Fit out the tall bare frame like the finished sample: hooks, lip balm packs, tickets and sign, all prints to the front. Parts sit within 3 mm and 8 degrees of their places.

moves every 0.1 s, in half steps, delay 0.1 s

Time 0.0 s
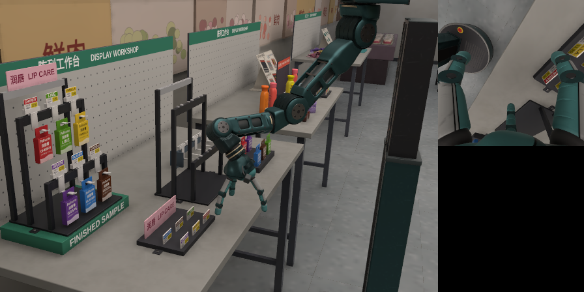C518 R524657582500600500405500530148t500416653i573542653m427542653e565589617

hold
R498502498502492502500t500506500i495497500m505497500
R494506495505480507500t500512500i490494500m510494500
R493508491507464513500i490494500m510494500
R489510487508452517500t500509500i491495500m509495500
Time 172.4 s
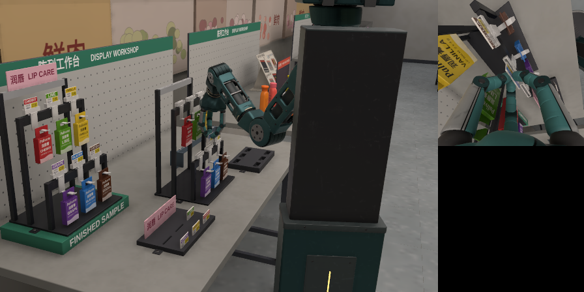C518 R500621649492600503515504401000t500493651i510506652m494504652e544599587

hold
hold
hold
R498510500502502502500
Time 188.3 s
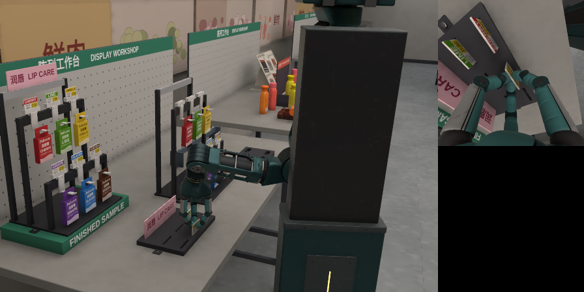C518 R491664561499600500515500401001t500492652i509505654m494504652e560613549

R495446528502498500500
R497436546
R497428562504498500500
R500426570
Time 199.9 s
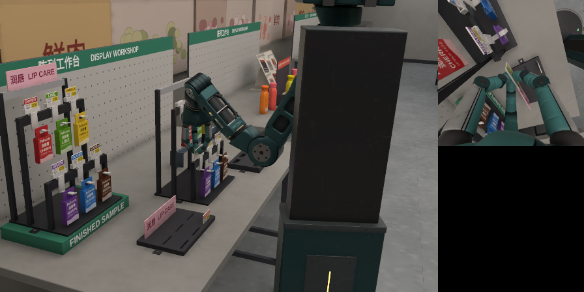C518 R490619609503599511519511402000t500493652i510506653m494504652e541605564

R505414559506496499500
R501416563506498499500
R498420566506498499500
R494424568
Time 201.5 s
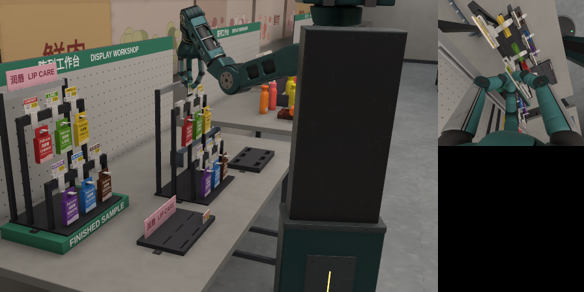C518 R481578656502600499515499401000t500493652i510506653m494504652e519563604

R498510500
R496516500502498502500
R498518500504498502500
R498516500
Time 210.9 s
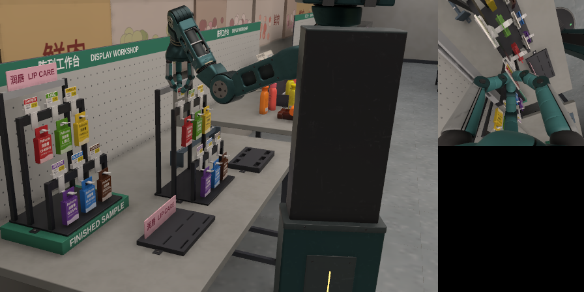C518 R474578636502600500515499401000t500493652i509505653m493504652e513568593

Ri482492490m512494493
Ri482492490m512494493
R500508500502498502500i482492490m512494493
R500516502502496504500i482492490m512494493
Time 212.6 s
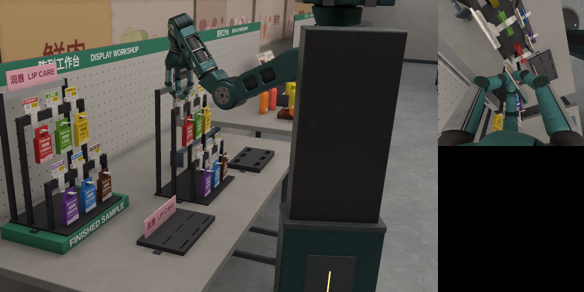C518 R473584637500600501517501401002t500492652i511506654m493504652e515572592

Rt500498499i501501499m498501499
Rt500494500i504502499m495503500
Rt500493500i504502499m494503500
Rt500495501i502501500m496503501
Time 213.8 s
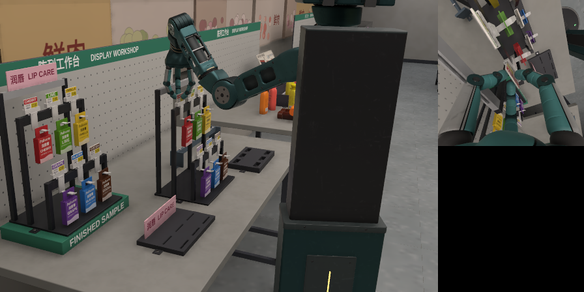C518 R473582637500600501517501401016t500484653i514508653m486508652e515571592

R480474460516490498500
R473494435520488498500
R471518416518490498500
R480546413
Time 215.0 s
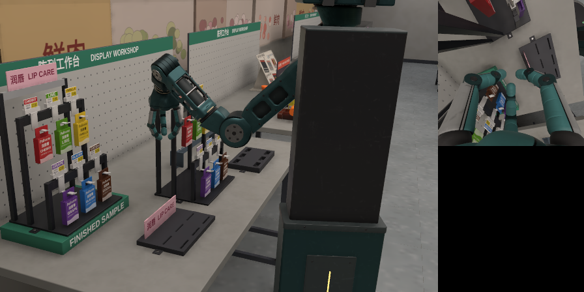C518 R465610598501599511522510403021t500481653i516509653m483510652e521592563

R498590443492504501500
R498590443492506501500
R498588443492506501500
R498586443492504501500
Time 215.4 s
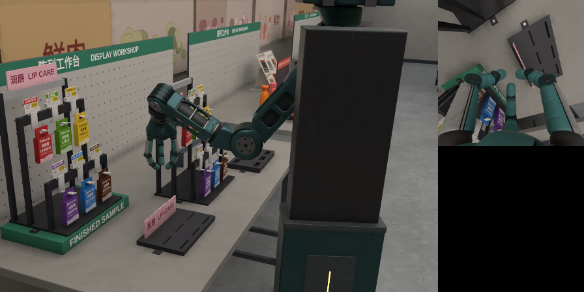C518 R464630585501600505518505402021t500481653i516509653m483510652e527599557

R498582447494504501500
R499566458496502502500
R499546470496502502500
R500522486
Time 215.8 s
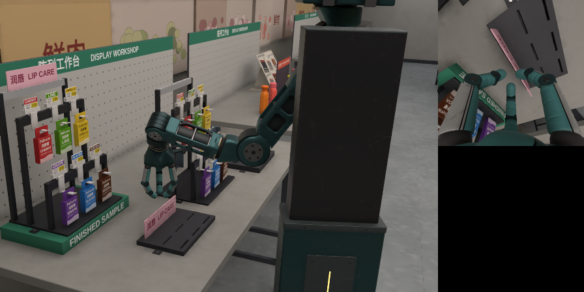C518 R464648574501600501516501401021t500481653i516509653m483510652e531601553

R500506496
R500500500
hold
R500502500
R500518500500498500500
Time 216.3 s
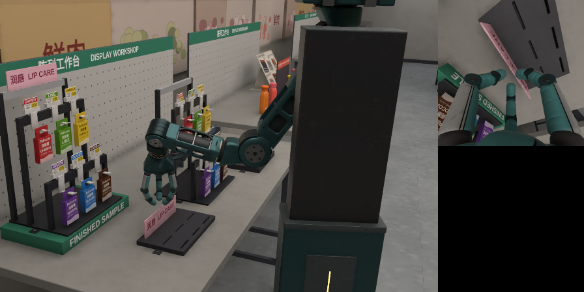C518 R463651572500600500515500401021t500481653i516509653m483510652e532602552

R500534500t500503500i497498500m502499500
R500536500t500505500i495497500m504497500
R500530500t500505500
R500518500t500505500i495497500m505497500
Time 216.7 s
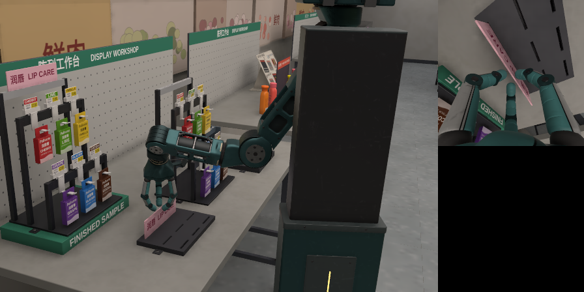C518 R463657572500600500516500401017t500483653i514508653m484509653e532602552

Rt500505500i495497500m505497500
Rt500505500i495497500m505497500
Ri499499499m505497500
R502500500t500500499m505497500
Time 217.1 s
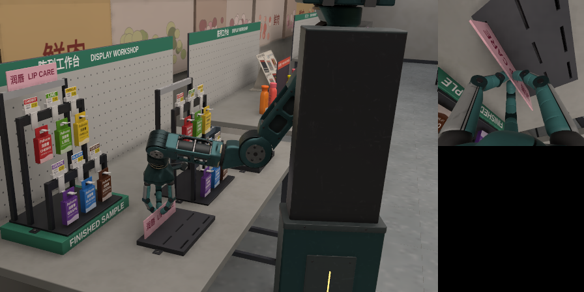C518 R463659572500600500516500401007t500489653i510506654m489506653e532602552

Rt500499499m506497499
Rt500505498i491495496m505497497
Rt500512495i484491491m512493491
R500498500t500517492i477487486m518489486
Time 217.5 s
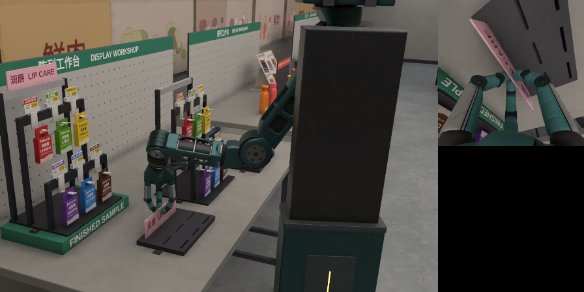C518 R463659572500600500516500401004t500490652i511506653m493504653e532602552

R500486500t500515492i477487485m520489485
R500470502t500514492
R505452513504500498500
R513438524510502497500m518489486
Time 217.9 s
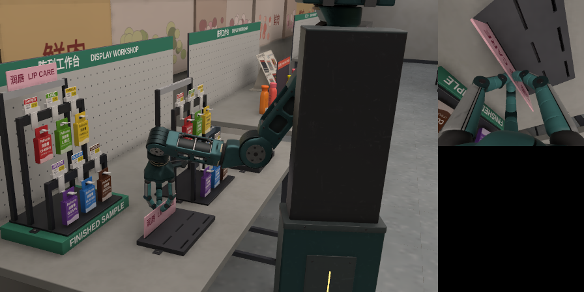C518 R463656572500600500516500401000t500493651i509505653m494503652e532602552

R520422535515504496500
R527412545517504492500
R529410550519504492500
R529410550519504492500
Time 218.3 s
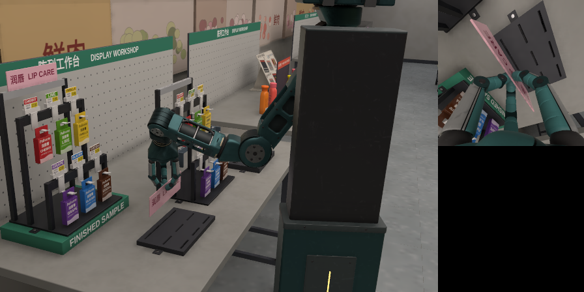C518 R468639580503599510514509401000t500493651i509505653m494503652e532602553

R527410549519504490500
R524410551519504490500
R524410553517506492500
R520410555515506492500
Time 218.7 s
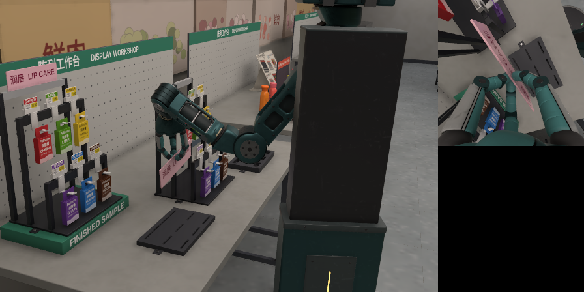C518 R474619591510597524512522403000t500493651i509505653m494503652e528599555

R518412556513504491500
R516412558511504491500
R511412560509502493500
R507412561507502493500
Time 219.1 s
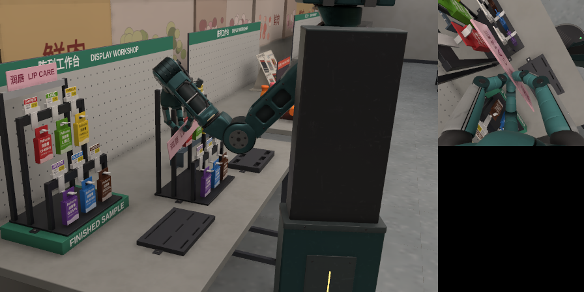C518 R478600604516593532510531405000t500493651i509505653m494503652e521593560

R505412563505500494500
R503414565500498496500
R498416568496496498500
R492418572494496499500
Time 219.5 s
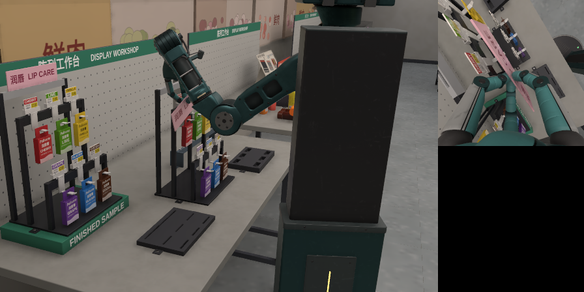C518 R479580618520592535511533406000t500493651i509505653m494503652e512582569

R487426577488494501500
R483432583483492504500
R478446590477492509500
R473462598472494513500
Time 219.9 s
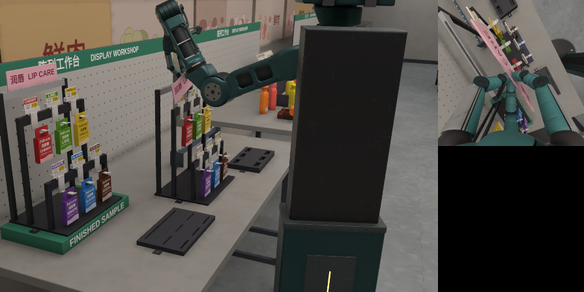C518 R477564634519594527515524404000t500493651i509505653m494503652e506565584

R471482597470496515500
R469498591472500515500
R472510571478502514500
R474514549485502512500
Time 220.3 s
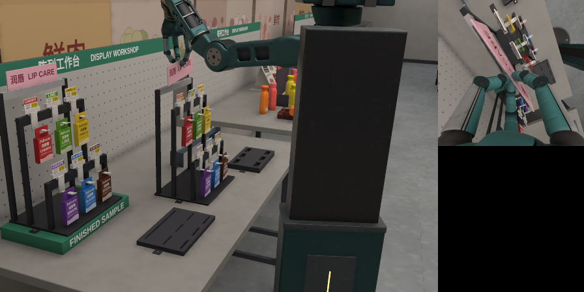C518 R470559655510599506516504401000t500493651i509505653m494503652e509542602

R483510526493502509500
hold
hold
hold
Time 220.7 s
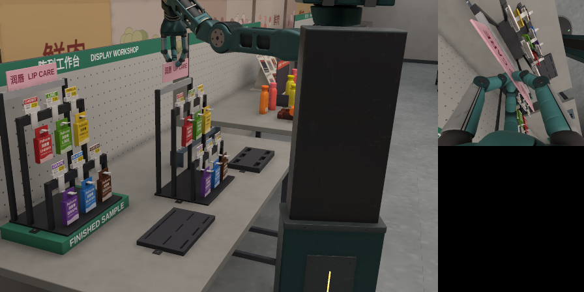C518 R467560662505600499515498401000t500493651i509505653m494503652e511533606

hold
hold
R500502500
R500502500
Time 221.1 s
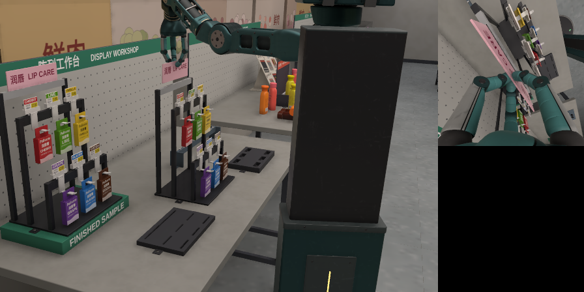C518 R467561661504600499515498401000t500493651i509505653m494503652e511533606

hold
hold
R498510500500500498500
R498518500
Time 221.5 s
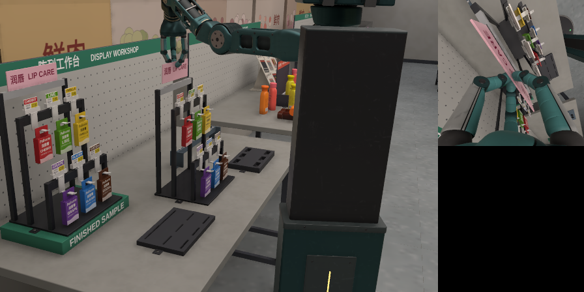C518 R467561662504600499515498401000t500493651i509505653m494503652e511534606

R498520500500500498500
R498516502
R498516500
R500516500
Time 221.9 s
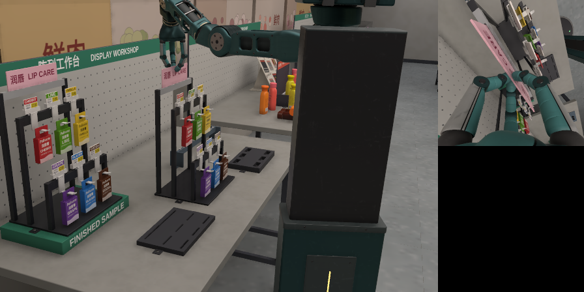C518 R466565662506600499515498401000t500493651i509505653m494503652e511535606

hold
hold
R498500498
hold
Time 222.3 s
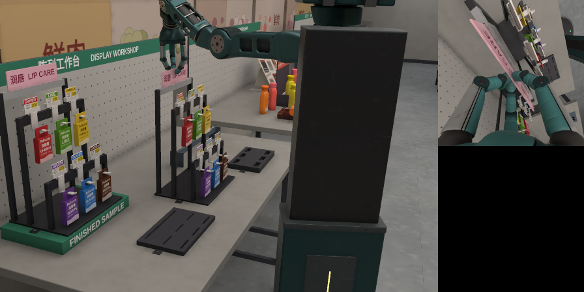C518 R466567662506600499515498401000t500493651i509505653m494503652e511537606

Rm518490487
Rt500509494i484491489m512493491
Rt500499499i495497496m502499498
Rt500493501i503502499m494503501
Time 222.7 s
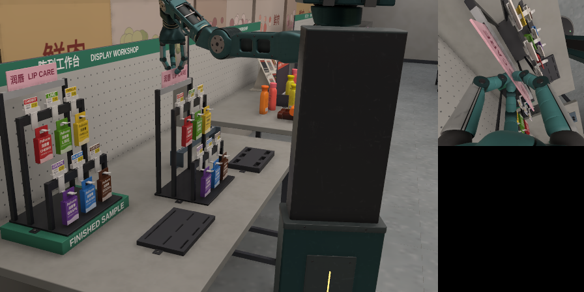C518 R466567662506600499515498401000t500493651i509505653m494504652e511537606

R500500500t500492502i504502500m493504501
R502500500t500492502m492504501
Rt500496501
Rt500499500m499501500
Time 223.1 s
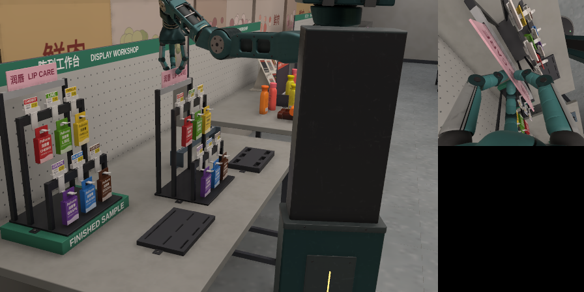C518 R466567662506600499515498401013t500484653i513507653m487507652e511537606

Rt500501499
hold
Rt500501500
hold
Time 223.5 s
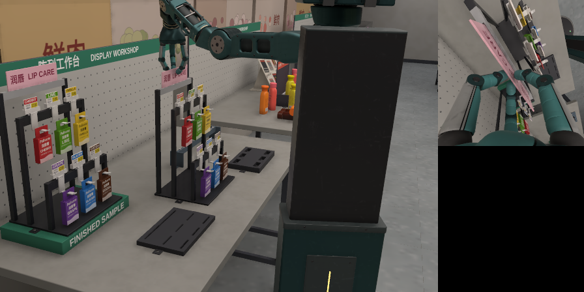C518 R466567662506600499515498401014t500485652i513508653m487508652e511537606

hold
hold
hold
R498498500
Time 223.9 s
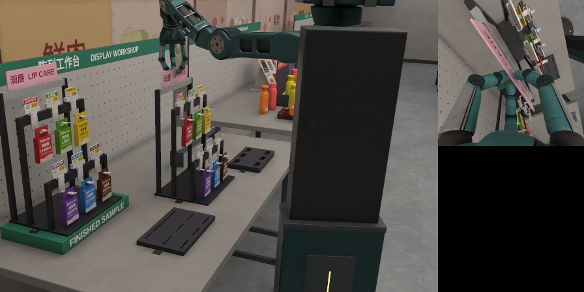C518 R466567662506600499515498401013t500485653i513508653m487508652e511537606

hold
hold
hold
hold
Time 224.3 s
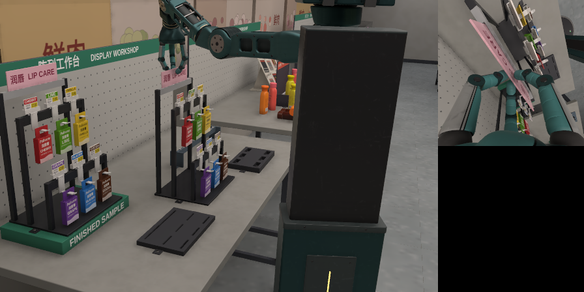C518 R466567662506600499515498401013t500485653i513508653m487508652e511537606

hold
hold
hold
hold
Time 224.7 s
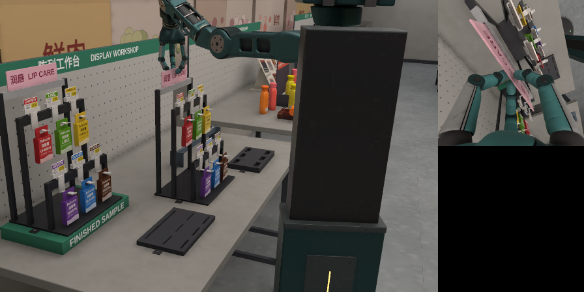C518 R466567662506600499515498401013t500485653i513508653m487508652e511537606

R502482498t500496500i503502500m497502500
R504464498t500497500i502501500m498501500
R516456500503500506500t500492500i507504500m493504500
R534460498504500515500t500488500i510506500m490506500
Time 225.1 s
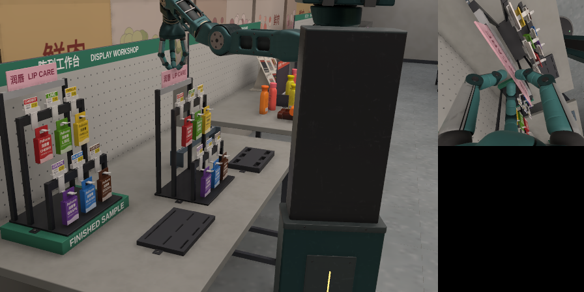C518 R467562661505600500515499401018t500482653i515509653m485509652e511534606

R553482496506498519500t500484500i514508500m486508500
R565504495508498519500t500484500i514508500m486508501
R573522492508500519500
R584538489508498521500m494503500
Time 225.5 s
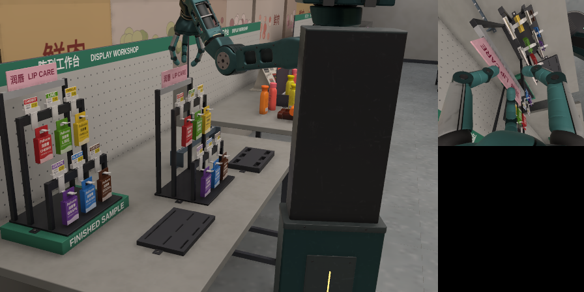C518 R478559661490599506516507401052t500465653i529517653m471517653e517549608

R592550488509498523500
R596554487509498523500
R598554485508500521500
R598554485506500521500
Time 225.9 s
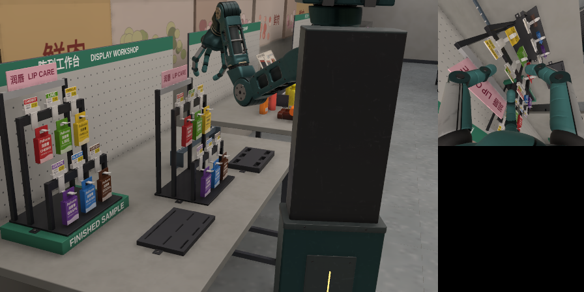C518 R498569658473595513515518403059t500461653i533519653m467519652e532573608

R596552485506500521500
R594552485506500521500
R592554484504500521500
R593552482504500519500
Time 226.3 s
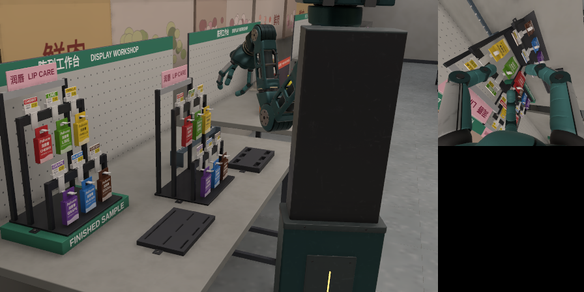C518 R518581655458589518511525404059t500461653i533519653m467519652e552592603

R586546484504500519500
R566534487504500515500
R541524491503500508500
R519512496
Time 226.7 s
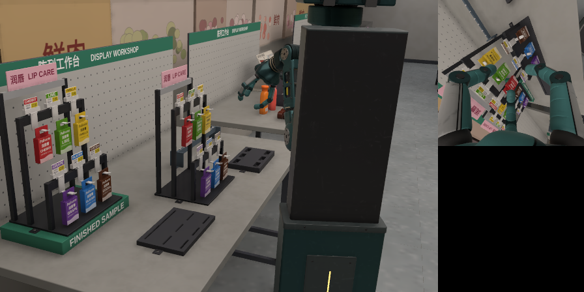C518 R535589652447582521507529405059t500461653i533519653m467519652e570604591

hold
hold
hold
hold
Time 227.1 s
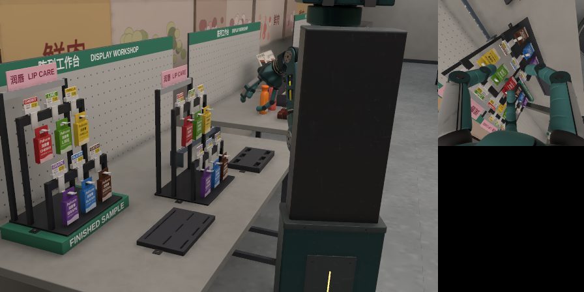C518 R536590651447582521507529405059t500461653i533519653m467519652e572605589

hold
hold
R480494502498500496500t500504500i497498500m503498500
R457486505495500489500t500510500i492495500m508496500
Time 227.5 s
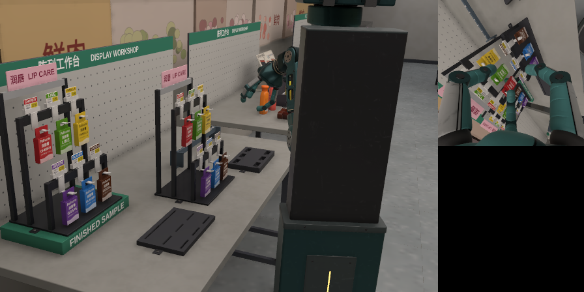C518 R536590651447582521507529405059t500462653i533519653m467519652e572605589

R435478509494500483500t500513500i489494500m510494500
R418472511492500479500t500513500i489494500m510494500
R408470510491500477500i490494500m510494500
R407468507491500475500t500506500i495497500m504497500
